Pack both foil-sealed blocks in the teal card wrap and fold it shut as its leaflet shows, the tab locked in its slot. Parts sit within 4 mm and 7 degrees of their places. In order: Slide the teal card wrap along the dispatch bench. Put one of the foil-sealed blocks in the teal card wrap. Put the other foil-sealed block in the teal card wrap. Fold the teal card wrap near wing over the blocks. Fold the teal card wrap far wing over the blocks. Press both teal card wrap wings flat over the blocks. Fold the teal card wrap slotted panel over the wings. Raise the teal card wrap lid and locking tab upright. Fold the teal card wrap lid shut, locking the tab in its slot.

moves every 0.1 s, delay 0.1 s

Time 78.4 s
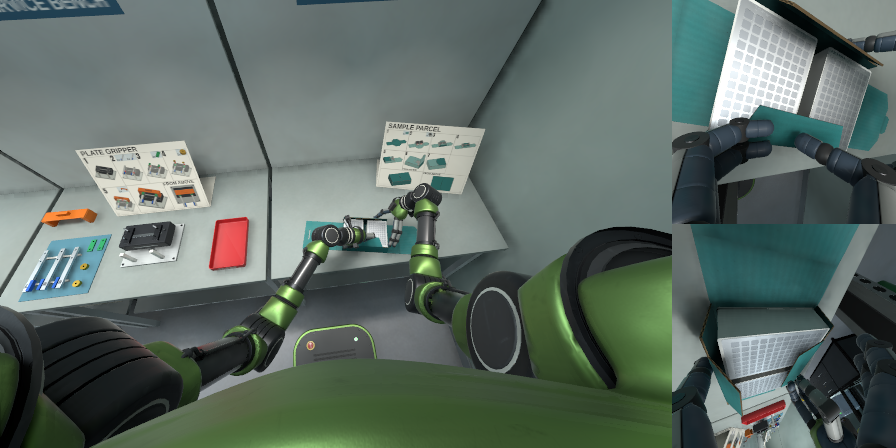C561 R550707358456582462526471408126t500416640i512583642m488583642e560652278 L525709347530592527593466513020t500519629i512482631m488481631e453655253

hold
Rt500503502
Lm500494504
R498500498501500500500
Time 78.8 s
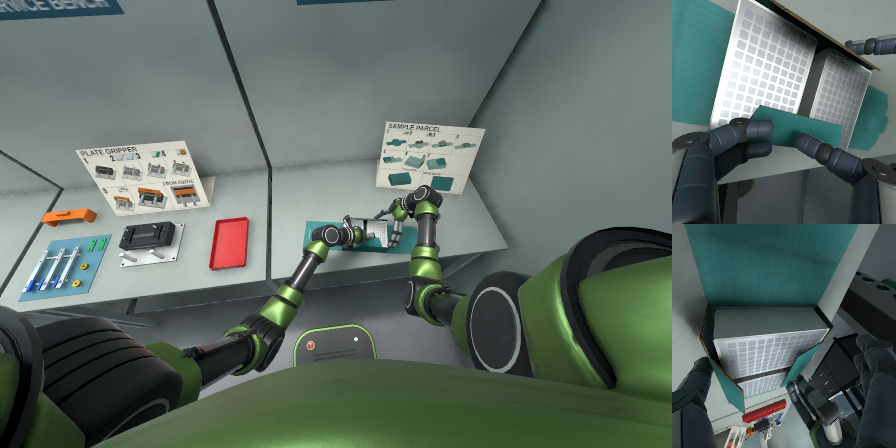C561 R550708358456582462526471408126t500416640i512583642m488583642e560652278 L525709347530592527593466513020t500519629i512482631m488482631e453655253

R497503496506504500500
R495507494512508500500t500502501
R494509493516511501500
R494510493517510501500 Li500499500
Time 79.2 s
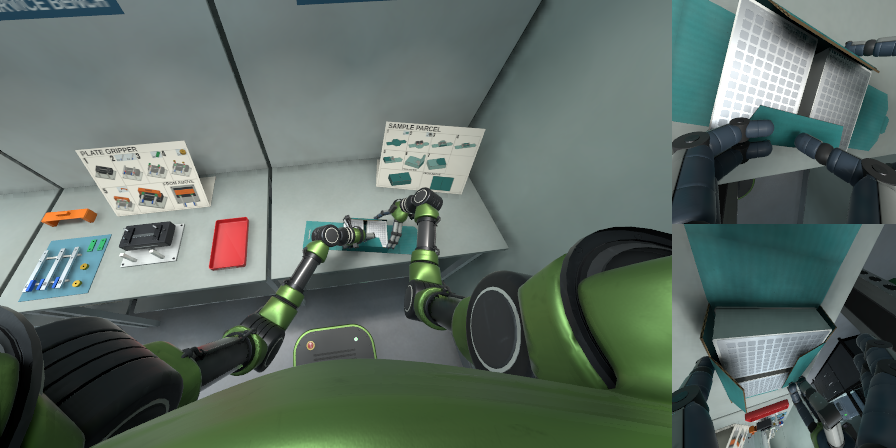C561 R549709357454584471521478405126t500417641i512583642m488583642e559654270 L525709347529592527593466513020t500519629i512482631m488482631e453655253

R494509494515509501500t500501501
R495508496512507501500
hold
R498502500 L498503498t500504500i500495500m500489503
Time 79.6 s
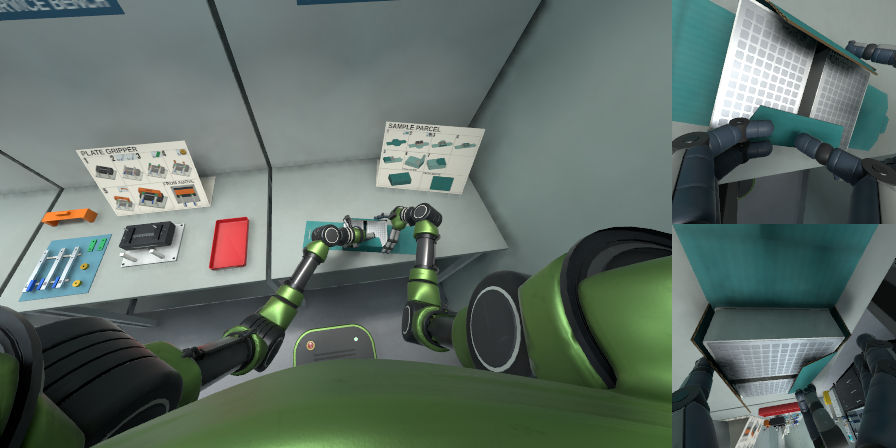C561 R548712357451586488513493401126t500416641i512583642m488583642e557656262 L525709347530592527593466513020t500519629i512482631m488482631e453655253

R499500501501501500500 L493497499501504500500t500512500i500486500m500479502
R500498502t500504502i500496503m500495503 L485489501502509501500i500484500m500477502
R500498502t500503501i500488505m500487505 L472481504504513502500i500486500m500479501
R500497503i500487504 L461476508506514503500i500491500m500487500
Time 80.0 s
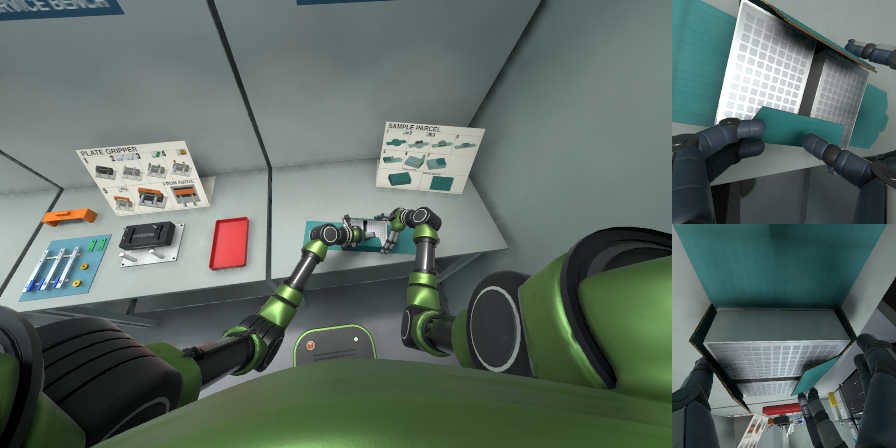C561 R547712357451587491511496401126t500417641i512581643m488580643e557656261 L523708347530592526594467508045t500530630i512469630m488466632e452655253

Rt500509504i500497501m500497501 L450481513507510506500i500500501m500497499
R500497502t500523508i500492503m500491503 L443489517507505509500i500505500m500508499
Rt500535509i500481506m500481505 L439498520507500511500m500511499
Rt500528506i500477506 L437502522507497512500m500509499
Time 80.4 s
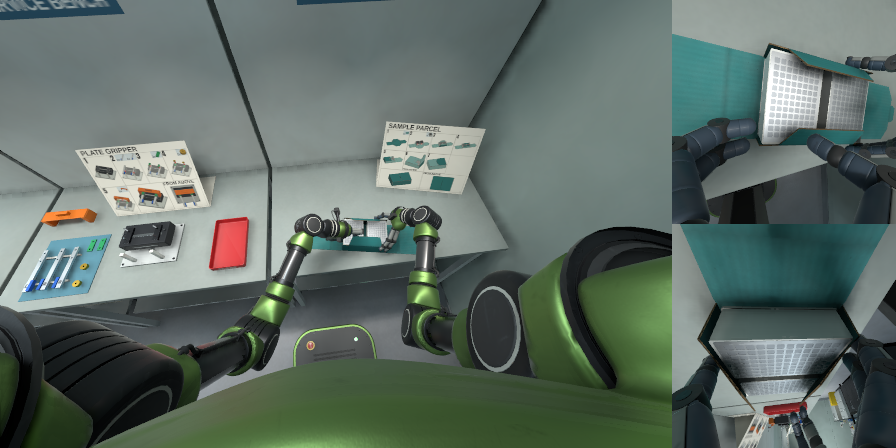C561 R547711358451587491511496401126t500426645i512575645m488571646e557656261 L510702351529591529596471496051t500531629i512466631m488461631e450655253

Rt500528505i500469507m500477505 L437503523507496512500
Rt500523504i500476506m500480504 L437504523507495512500
Rt500519504i500479506m500483504 L440508521507496511500m500501500
Rt500517504i500481505m500486503 L445515518506496510500
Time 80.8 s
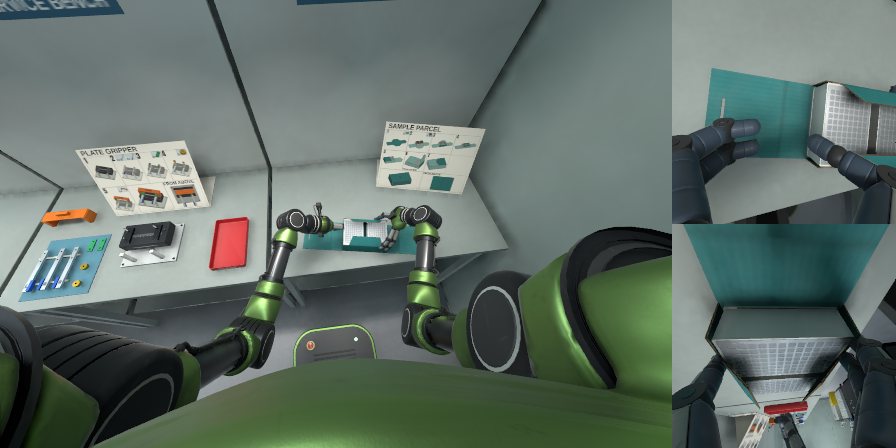C561 R548711358451587491510496401125t500429646i512574645m488569647e557656261 L490703358516592537599484497045t500531629i512469630m488469631e448655253

Rt500515504i500483505m500487503 L455525512
Rt500513504i500485505m500489503 L465533507502498505500
Rt500511503m500490503 L476534503
Rt500511503 L485529500
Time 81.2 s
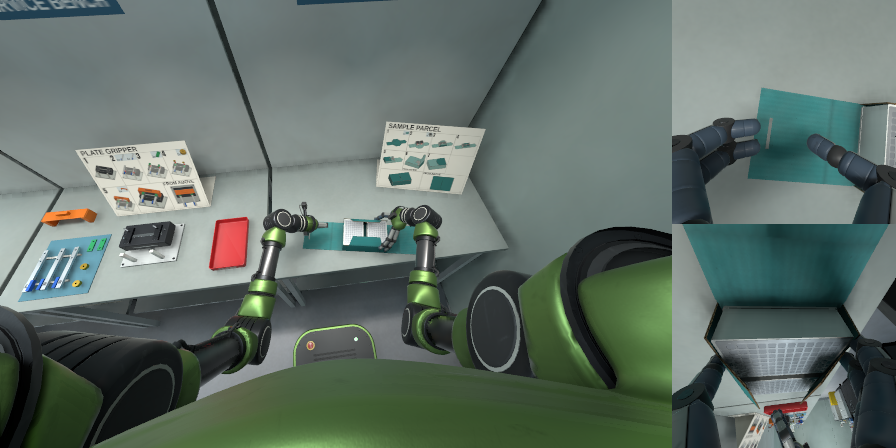C561 R548711358451587491510496401126t500428645i512574645m488569647e557656261 L473711364506591542600493500045t500531629i512469630m488470631e446655254

Rt500511503i500483505 L492518499
R500499499501500500500 L496509499
hold
hold
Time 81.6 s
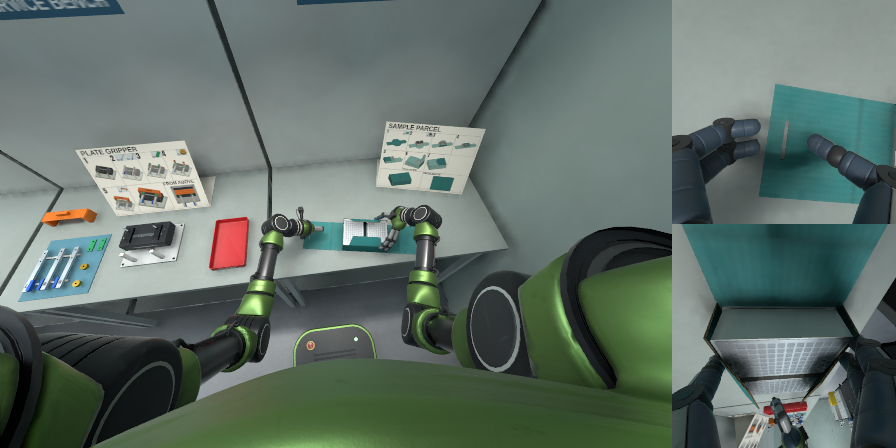C561 R548711358451587491511495401126t500428645i512574646m488569648e557656261 L470717364505591542600494500045t500531629i512469630m488470631e446655255

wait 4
L500499499
hold
hold
L501504499
L502509498501500499500
L502512498
L503511498
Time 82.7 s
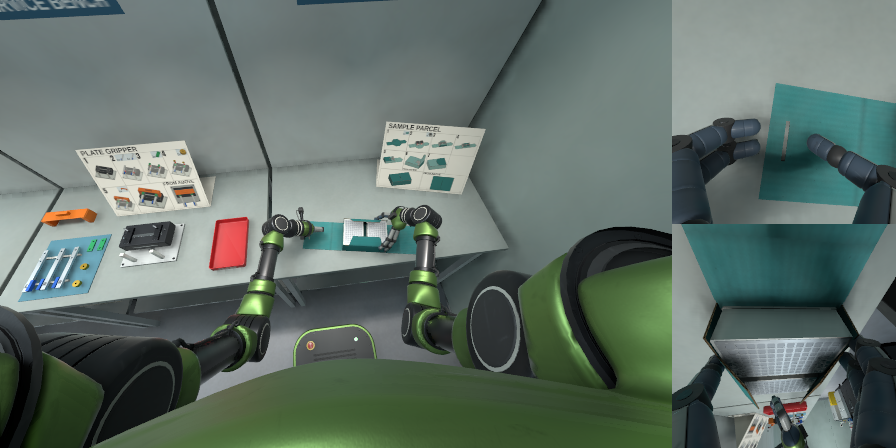C561 R548711358451587491511495401126t500427645i512574646m488568648e557656261 L470719364505591542600494500045t500531629i512469630m488470631e446655255

L506508499
L510504499
L509501499
hold
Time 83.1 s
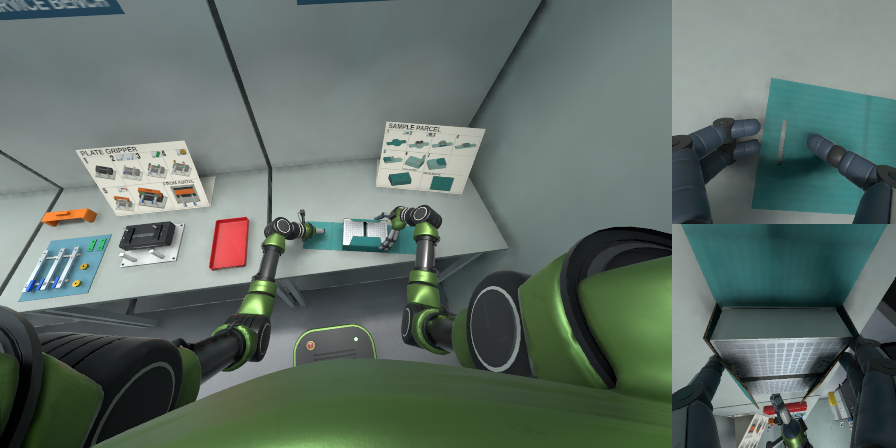C561 R548711358451587491511495401126t500427645i512574646m488568648e557656261 L472722364506590543600493500044t500531629i512469630m488470630e446655255

L502496498m500502500
L501491498
L502482499m500504500
L503472499m500505499
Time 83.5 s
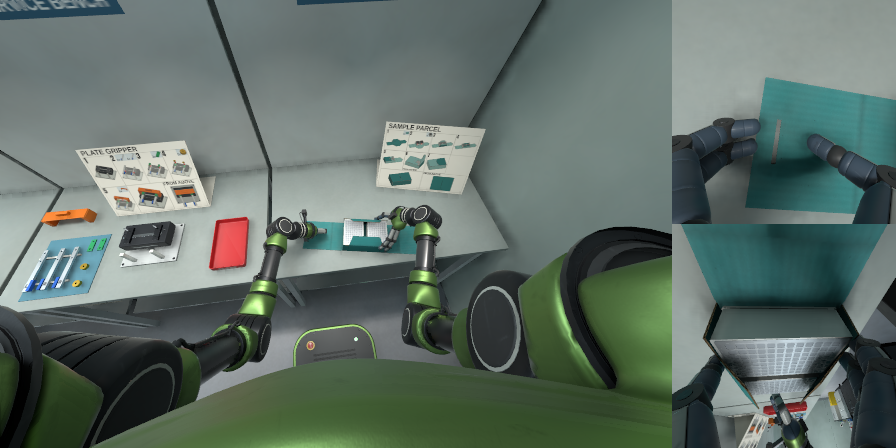C561 R548711358451587491511495401126t500427645i512574646m488568648e557656261 L473721364506590543600493500046t500531629i512469630m488467631e446655255

L507463498500502497500m500506499
L510458497500504493500m500507499
L515458496500505490500
Rt500511503i500483505m500489503 L521459496500505489500m500508498
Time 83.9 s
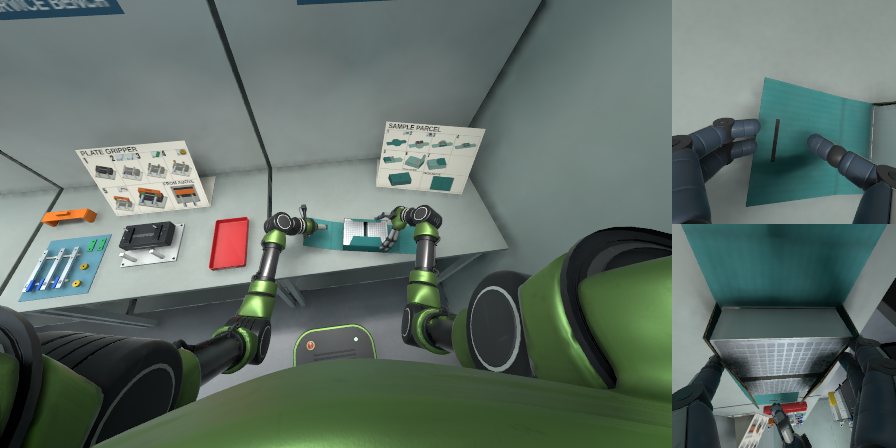C561 R548711358451587491511496401126t500427645i512574646m488568648e557656261 L475711363509590543600491499046t500531629i512469630m488466632e446655254

L528463495500505488500m500509497
L535467495500505488500t500496500i500504500m500504499
L540474495500504490500t500495500i500505500m500500501
L541483495500503495500t500495500i500505500
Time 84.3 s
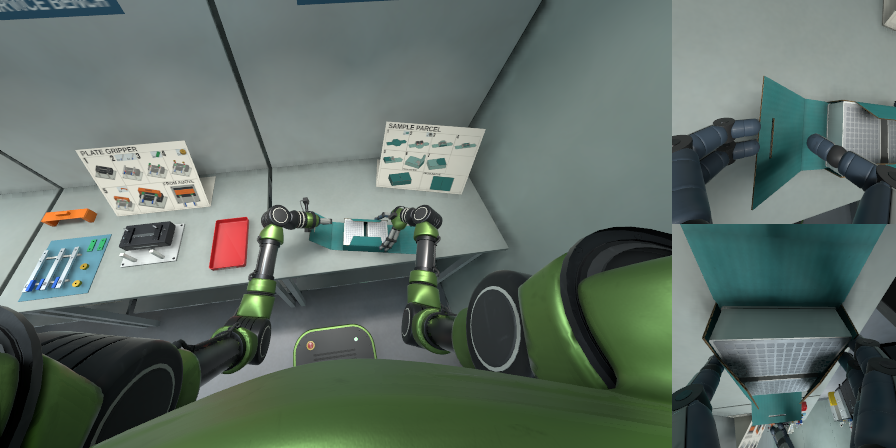C561 R548711358451587491511495401126t500427645i512573646m488568648e557656262 L482699362522588542598479493043t500530629i512470630m488469630e446655254

Rt500511503m500490502 L529497493500502504500t500495500i500505500m500499501
L515511491500501512500t500495500i500505500m500500501
Ri500484504m500491502 L504513492501501512500t500495500i500505500
Rt500510504i500487504 L500511493500500508500t500495500i500504501
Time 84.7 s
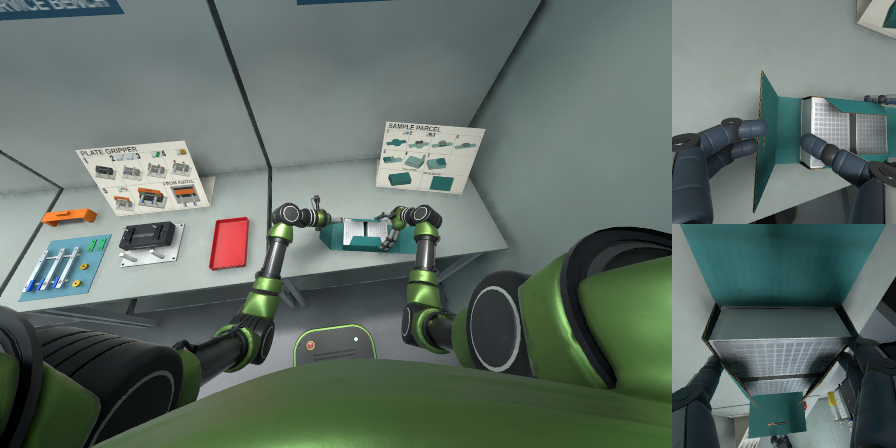C561 R548711358451587490511495401126t500426644i512573646m488567648e557656262 L492696361520589542598482491034t500523629i512477629m488467632e448655254

R499499500i500488504m500493502 Lt500495500
Rt500509504i500489504m500494502 Lt500495500i500503502
Rt500510503i500486504m500493502 Lt500495500
Rt500513504i500482505m500489503 Lt500495500i500503502
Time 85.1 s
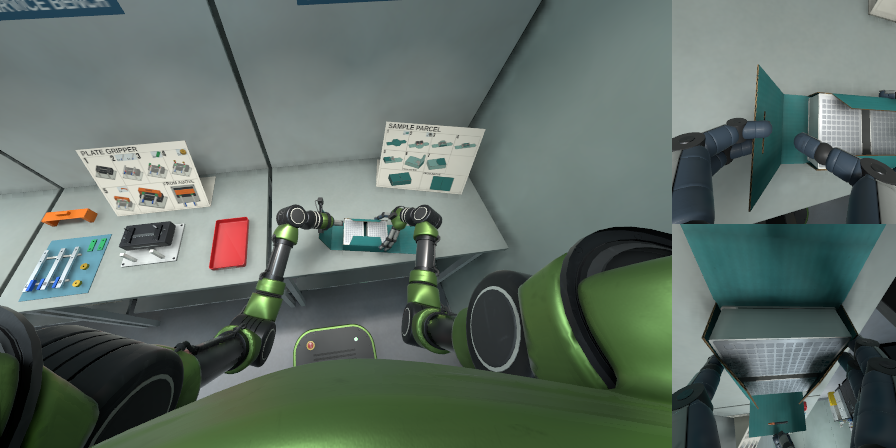C561 R548711358451587491511495401126t500426645i512573646m488568648e557656262 L492697361515589542599488490027t500518629i512481629m488466632e449655254

Rt500516504i500479505m500486503 Lt500495500i500503502
L502503497t500495500i500503502
Rt500515504i500480505m500487503 L507500497499499502500t500495500i500503502
Rt500514504i500483505m500488503 L514495497499498504500t500495500i500503502
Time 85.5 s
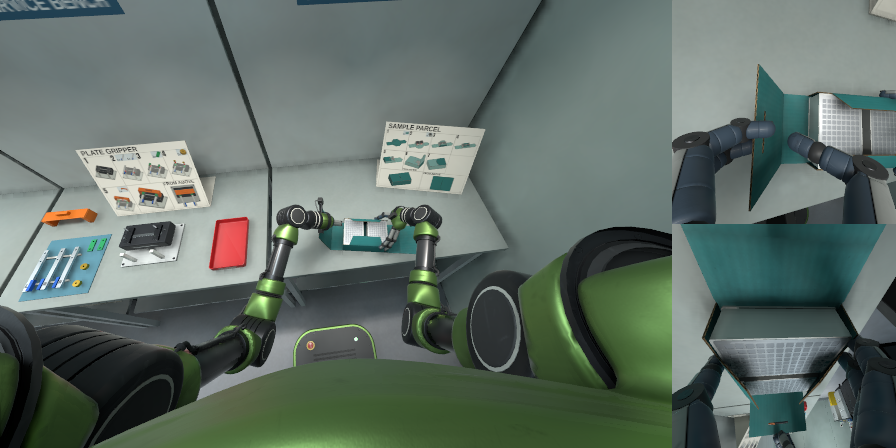C561 R548711358451587491511495401126t500427645i512572646m488567648e557656262 L492697360515589542599488491019t500511629i512484629m488466632e449655254

Rt500513504i500485505m500489503 L522490497500497506500t500495500i500504501
Rm500490503 L528487497500496508500i500504501
Rt500512504i500482505 L533485497501495510500i500505500
Ri500481505m500488503 L538486496501494512500i500505500
